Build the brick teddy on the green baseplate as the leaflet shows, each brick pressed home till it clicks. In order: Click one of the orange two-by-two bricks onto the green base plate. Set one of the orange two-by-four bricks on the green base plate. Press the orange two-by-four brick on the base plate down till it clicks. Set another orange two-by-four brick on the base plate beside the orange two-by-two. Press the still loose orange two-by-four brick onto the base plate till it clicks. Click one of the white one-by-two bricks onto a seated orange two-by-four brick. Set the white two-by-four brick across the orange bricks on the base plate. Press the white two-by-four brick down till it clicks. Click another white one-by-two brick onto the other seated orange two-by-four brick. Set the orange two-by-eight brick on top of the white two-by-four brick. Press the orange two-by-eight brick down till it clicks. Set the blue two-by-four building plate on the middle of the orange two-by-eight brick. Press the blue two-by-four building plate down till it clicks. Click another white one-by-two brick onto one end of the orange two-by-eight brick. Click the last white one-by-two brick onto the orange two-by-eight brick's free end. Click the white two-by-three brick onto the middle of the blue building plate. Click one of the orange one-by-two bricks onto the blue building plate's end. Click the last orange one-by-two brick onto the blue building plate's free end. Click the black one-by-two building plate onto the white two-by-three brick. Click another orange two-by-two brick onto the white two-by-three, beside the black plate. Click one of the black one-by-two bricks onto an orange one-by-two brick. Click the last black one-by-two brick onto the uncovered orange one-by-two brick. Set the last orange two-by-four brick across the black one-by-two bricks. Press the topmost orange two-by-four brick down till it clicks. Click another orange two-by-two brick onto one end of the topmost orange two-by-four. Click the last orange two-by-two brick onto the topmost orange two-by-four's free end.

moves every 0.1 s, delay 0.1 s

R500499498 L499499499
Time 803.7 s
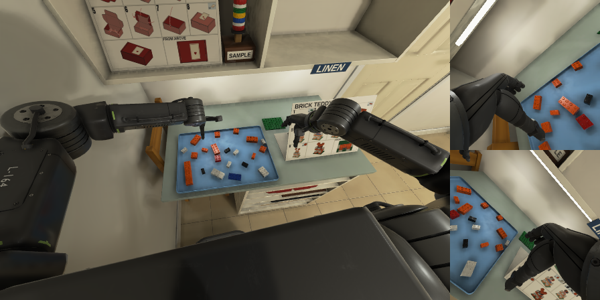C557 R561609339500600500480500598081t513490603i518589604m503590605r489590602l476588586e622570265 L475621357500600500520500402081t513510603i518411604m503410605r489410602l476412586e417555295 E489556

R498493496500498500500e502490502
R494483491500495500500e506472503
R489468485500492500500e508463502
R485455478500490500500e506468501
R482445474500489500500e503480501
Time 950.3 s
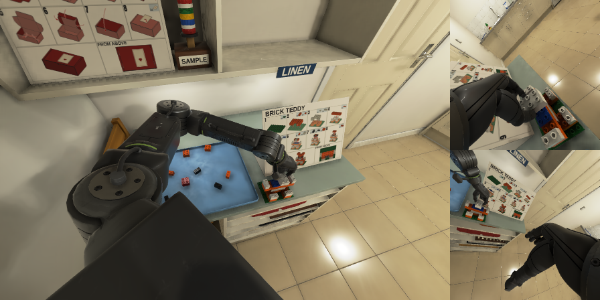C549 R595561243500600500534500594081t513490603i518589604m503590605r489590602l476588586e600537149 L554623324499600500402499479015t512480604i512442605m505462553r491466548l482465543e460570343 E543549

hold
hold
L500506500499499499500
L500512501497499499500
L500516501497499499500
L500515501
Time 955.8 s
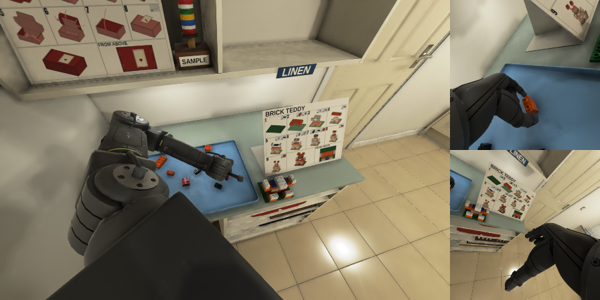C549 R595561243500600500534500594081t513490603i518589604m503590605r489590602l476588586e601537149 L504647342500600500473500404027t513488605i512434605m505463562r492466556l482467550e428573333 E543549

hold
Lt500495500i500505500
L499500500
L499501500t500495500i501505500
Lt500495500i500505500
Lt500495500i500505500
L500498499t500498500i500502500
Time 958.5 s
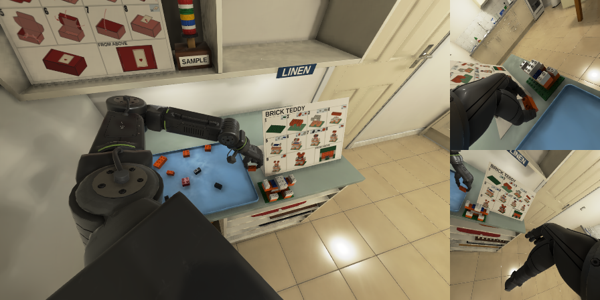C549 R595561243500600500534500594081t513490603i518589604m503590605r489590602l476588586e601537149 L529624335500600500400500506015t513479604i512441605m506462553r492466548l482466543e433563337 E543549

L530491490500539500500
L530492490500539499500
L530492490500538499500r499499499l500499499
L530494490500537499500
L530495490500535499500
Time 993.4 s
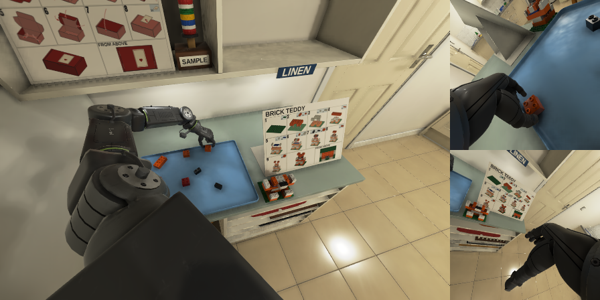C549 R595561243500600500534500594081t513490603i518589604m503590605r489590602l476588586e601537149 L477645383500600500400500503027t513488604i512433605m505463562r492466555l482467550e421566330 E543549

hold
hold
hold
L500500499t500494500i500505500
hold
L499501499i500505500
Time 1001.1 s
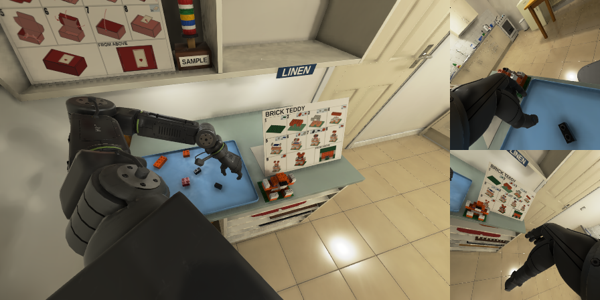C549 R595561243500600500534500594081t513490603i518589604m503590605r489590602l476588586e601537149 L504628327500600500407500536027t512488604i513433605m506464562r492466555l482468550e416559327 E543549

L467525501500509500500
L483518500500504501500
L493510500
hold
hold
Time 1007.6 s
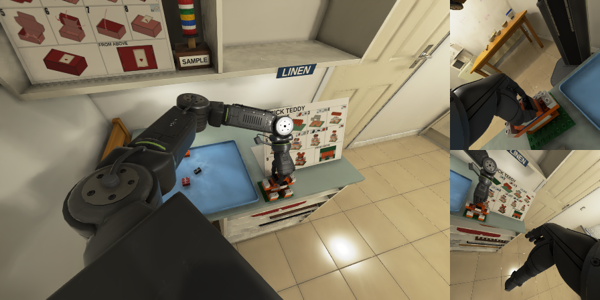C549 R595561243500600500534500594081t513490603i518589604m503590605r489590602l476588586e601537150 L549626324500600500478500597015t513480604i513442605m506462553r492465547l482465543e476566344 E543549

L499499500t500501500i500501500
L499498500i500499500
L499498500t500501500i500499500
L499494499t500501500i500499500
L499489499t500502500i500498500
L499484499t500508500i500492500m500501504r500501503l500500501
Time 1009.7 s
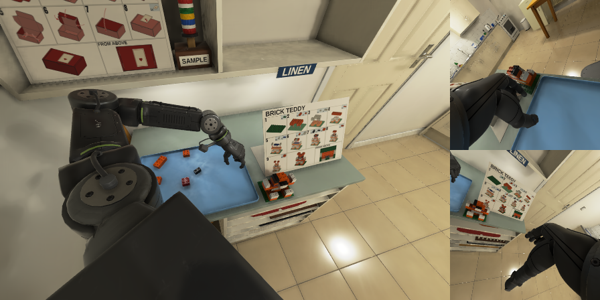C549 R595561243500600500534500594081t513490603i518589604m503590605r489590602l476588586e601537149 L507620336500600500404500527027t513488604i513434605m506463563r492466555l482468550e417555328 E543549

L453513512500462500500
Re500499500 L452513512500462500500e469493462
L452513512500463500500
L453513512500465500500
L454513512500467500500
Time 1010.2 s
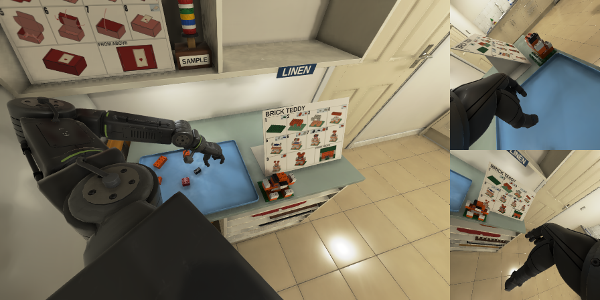C549 R595561243500600500534500594081t513490603i518589604m503590605r489590602l476588586e601537149 L488626342501600500404500471027t513488604i513434605m506463563r492466555l482468550e402552312 E543549

L456513512500470501500
L461513511500475501500
L468514508500482501500
L479514505
L490514502
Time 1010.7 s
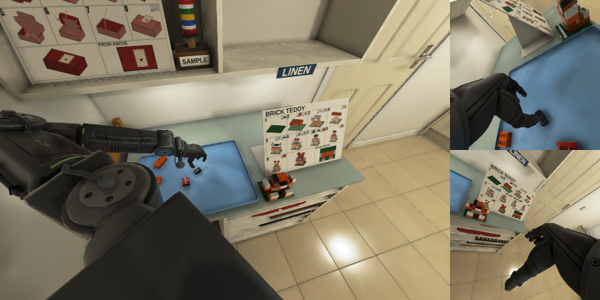C549 R595561243500600500534500594081t513490603i518589604m503590605r489590602l476588586e601537149 L470632347500600499424500435027t513488604i513434605m506463563r492466555l482468550e395552301 E543549

hold
L499505500
L500501499
hold
hold
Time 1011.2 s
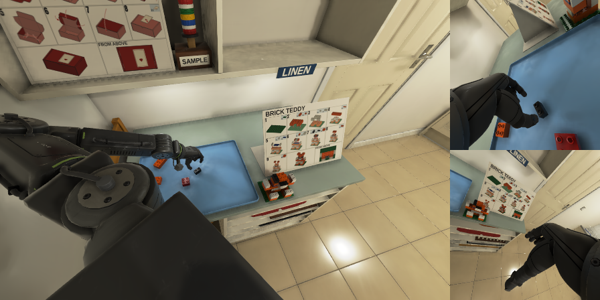C549 R595561243500600500534500594081t513490603i518589604m503590605r489590602l476588586e601537149 L468636347500600500426500433027t513488604i513434605m506463563r492466555l482468550e395553301 E543549

hold
L500501499
L500510499500499500500
L500521500
L500528500
L500528500
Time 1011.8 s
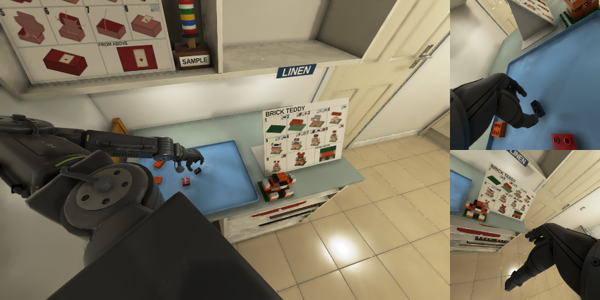C549 R595561243500600500534500594081t513490603i518589604m503590605r489590602l476588586e601537149 L468640347500600499426500432027t513488604i513434605m506463563r492466555l482468550e396554302 E543549

L499519499
hold
hold
L500500499
hold
hold
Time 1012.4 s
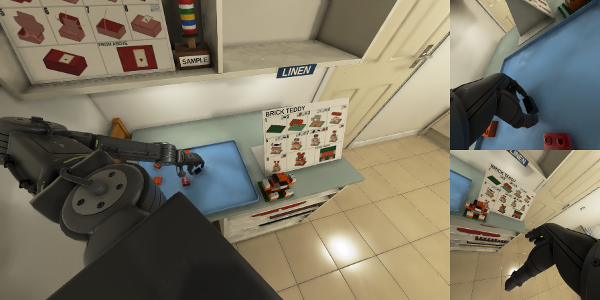C549 R595561243500600500534500594081t513490603i518589604m503590605r489590602l476588586e601537149 L468647347500600499426500432027t513488604i513434605m506463563r492466555l482468550e397557305 E543549

Lt500495500i500505500
L500500499
L500501499t500495500i500505500
Lt500496500i500505500e501497503
Lt500497500i500505500
L500498500t500496500i500501500
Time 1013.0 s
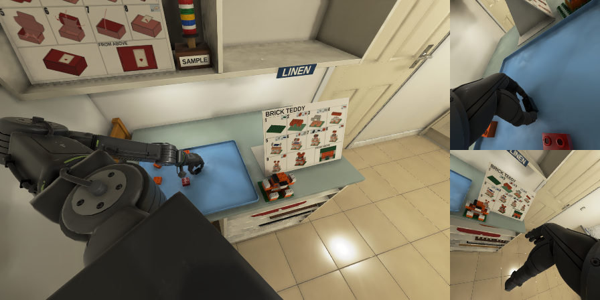C549 R595561243500600500534500594081t513490603i518589604m503590605r489590602l476588586e601537149 L468647347500600500426500432019t513482604i513440606m506463563r492466555l482468550e398557305 E543549

L500491499t500490498i501511497m500500499r500500499l500499499e499492500
L500481499500501500500t502478493i504523492m500500497r500500497l500500498e497485498
L503470498501506500500t503469488i505532486
L509463497501513500500m500500497l501500498
L523462495500521500500m500500497r500500498l501500498
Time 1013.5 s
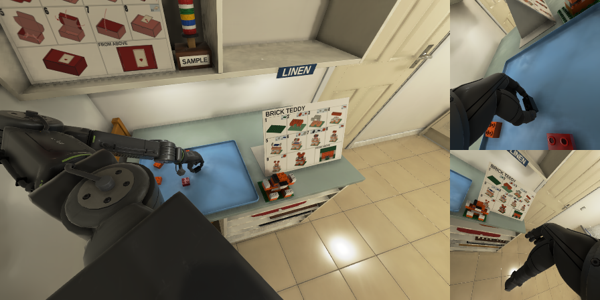C549 R595561243500600500534500594081t513490603i518589604m503590605r489590602l476588586e601537149 L468642347500600500425500434015t513480604i515442605m506463560r492466553l482467549e397553305 E543549

L537465492500527500500t504470488r500500498
L548472490500531499500m500500497r500500498l500500498
L553478488500534499500
L555482487500536499500i504531486m500500498r499500498l500500498
L556484487500537499500t505470488m500500498r499500498
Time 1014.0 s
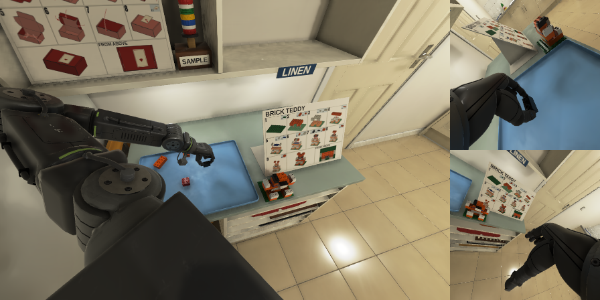C549 R595561243500600500534500594081t513490603i518589604m503590605r489590602l476588586e601537149 L482629344500600500406500466015t512480604i514442605m506463556r492466550l483467546e402546312 E543549

L556484487500539499500
L556484487500539499500
L556484486500540500500m500499498r500499499l500499499
L556484486500540500500
L556485487500540500500e558522536
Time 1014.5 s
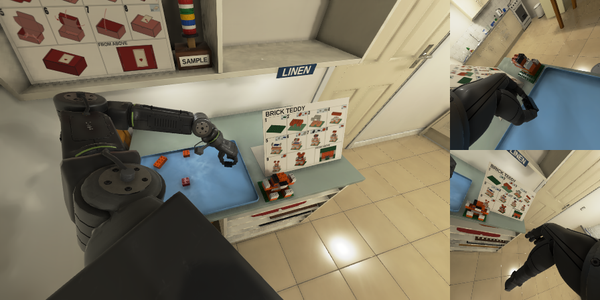C549 R595561243500600500534500594081t513490603i518589604m503590605r489590602l476588586e601537149 L506622339500600500402500520015t515480604i512442605m506463553r491466548l482467544e416556327 E543549

L555485487500540499500e565518533
L556486487500539499500
L556488487500538499500t501470488r500499499l500499499e575512524
L557490487500536500500e580507519
L557492486500535500500e582501513
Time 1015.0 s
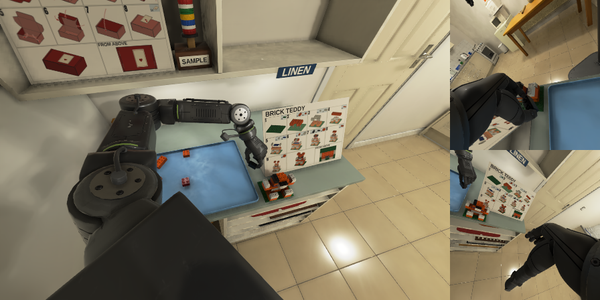C549 R595561243500600500534500594081t513490603i518589604m503590605r489590602l476588586e600537149 L530617334500600500429500571016t515480604i512442605m506462552r492465548l482466543e443564341 E543549

L556495486501533500500e583492507
L555497486501530499500e581486500
L550500488501524499500e574481495
L543502490500518499500e563482491
L529507493e544488492
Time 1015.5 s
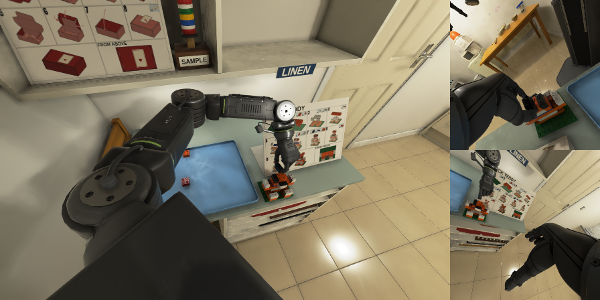C549 R595561243500600500534500594081t513490603i518589604m503590605r489590602l476588586e600537149 L553615328500600499469501595016t514480604i512442605m506462552r492465547l482465543e476562344 E543549

L515511497501504500500e525495494
L504510499
hold
hold
Lt501470488r500499500
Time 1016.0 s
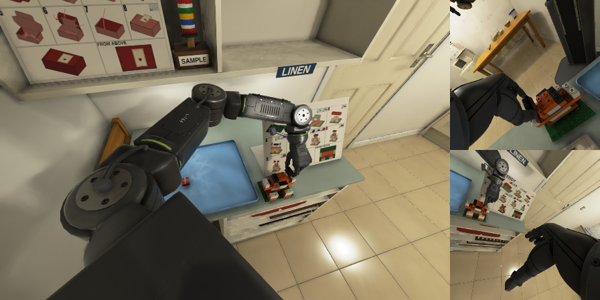C549 R595561243500600500534500594081t513490603i518589604m503590605r489590602l476588586e600537149 L561618327499600500478500597016t514480604i512442605m506462552r492465547l482465543e487558341 E543549

hold
hold
L499505500500503499500
L499510500500505499500
L499513500
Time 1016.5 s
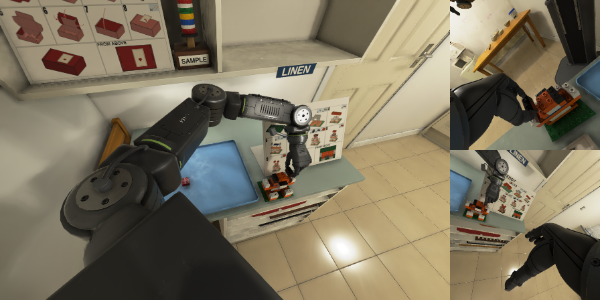C549 R595561243500600500534500594081t513490603i518589604m503590605r489590602l476588586e600537149 L561618327500600500478500598016t513480604i512442605m506462552r492464547l482465543e487558341 E543549

L499513500
L498510500
L498508499
L498506499
L498505499
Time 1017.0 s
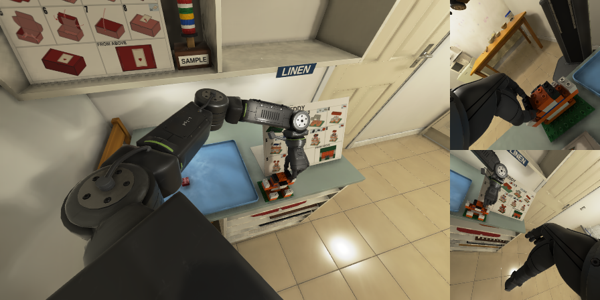C549 R595561243500600500534500594081t513490603i518589604m503590605r489590602l476588586e600537149 L561623327500600500482500598016t513480604i512442605m506462552r492464547l482465543e489561341 E543549

L498503500
hold
hold
L499499500
L499497500
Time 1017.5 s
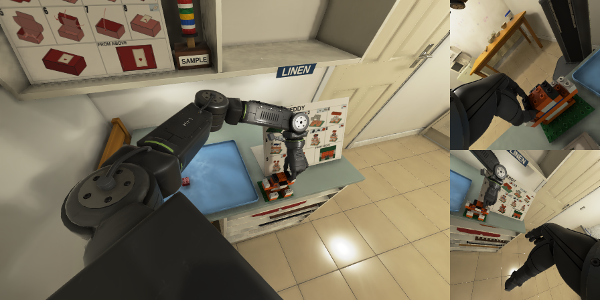C549 R595561243500600500534500594081t513490603i518589604m503590605r489590602l476588586e600537149 L561624327500600500482500598015t512480604i512442605m506462552r492464547l482465543e489562341 E543549

L499498500
L499500500
L498502500
L498503500500499500500
L498504500
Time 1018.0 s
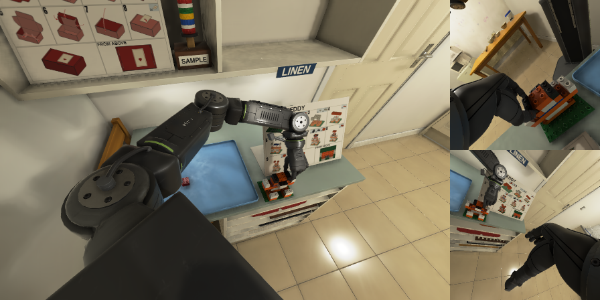C549 R595561243500600500534500594081t513490603i518589604m503590605r489590602l476588586e600537149 L561624327500600500482500598015t512480604i512442605m506462552r492464547l482465543e489562341 E543549

L498505501
L498507501
L498508501
hold
hold
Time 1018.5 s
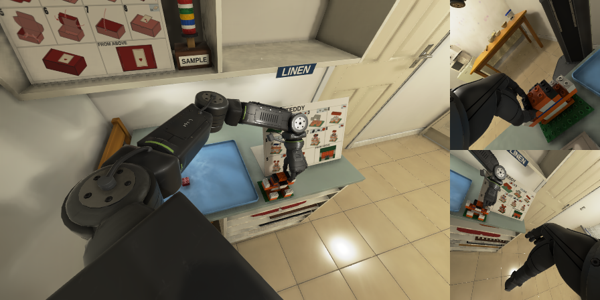C549 R595561243500600500534500594081t513490603i518589604m503590605r489590602l476588586e600537149 L561626327500600500481500598015t512480604i512442605m506462552r492464547l482465543e489563341 E543549

L499504500
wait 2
L499503500t501484495i503517495
L499500500t500499500i500501500
L499498500t500501500i500499500
Lt500501500i500499500
L499495500t500501500i500499500
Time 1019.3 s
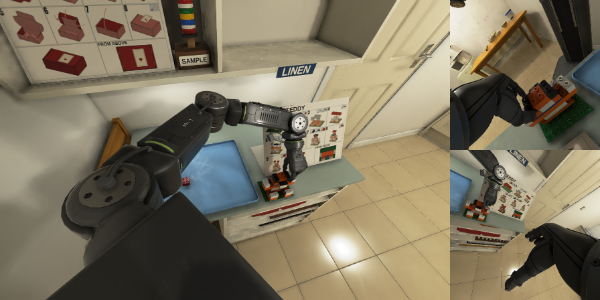C549 R595561243500600500534500594081t513490603i518589604m503590605r489590602l476588586e600536149 L561626327500600500481500598018t512482604i512440605m506462552r492464547l482465543e489563341 E543549

L499491500t500502500i500498500
L496484500t500508500i500492500m500501504r500502502l500500502
L490476502t500506500m500501505r500502503l500501502
L477475505500499500500i500497500m500500505r500501505l501502505
L458480509500497500500m499500505r500501503l500501503
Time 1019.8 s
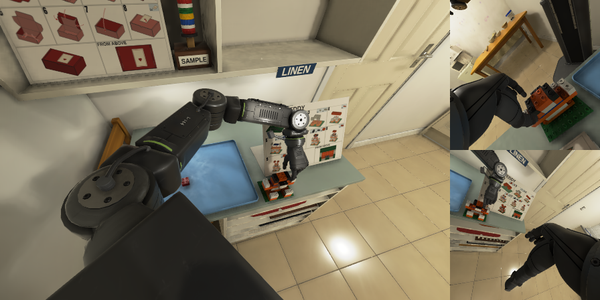C549 R595561243500600500534500594081t513490603i518589604m503590605r489590602l476588586e600537149 L560621327500600500481500598027t512488604i512433605m506463556r492465549l482466544e487561341 E543549

L442489513500494500500m499500505l500500502
L433496515499491500500m500501504r500500502l500500501
L431501516499488501500r500500502l501501502
L431504515499486501500t500499500
L432506515499485501500r500500502
